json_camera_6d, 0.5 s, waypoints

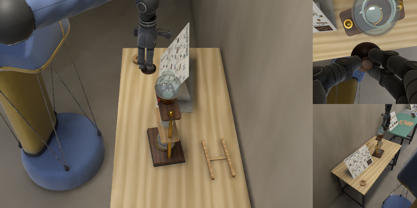R -30 -158 1338, -1 65 76, -22 74 -63, 9, tips 0 -17 177, 15 15 178, -15 15 179. Base. Camera 1421, 1 -66 -75
{"arm": {"position": [-0.030, -0.158, 1.338], "rotation": [0.976, 0.170, -0.134, -0.216, 0.742, -0.635], "gripper": 0.009, "thumb": [0.000, -0.017, 0.177], "index": [0.015, 0.015, 0.178], "middle": [-0.015, 0.015, 0.179]}, "base": [0.000, 0.000, 0.000]}

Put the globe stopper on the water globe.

{"arm": {"position": [0.026, -0.153, 1.304], "rotation": [0.975, 0.172, -0.140, -0.222, 0.738, -0.637], "gripper": 0.000, "thumb": [0.000, -0.009, 0.173], "index": [0.015, 0.010, 0.176], "middle": [-0.015, 0.007, 0.176]}, "base": [0.000, 0.000, 0.000]}
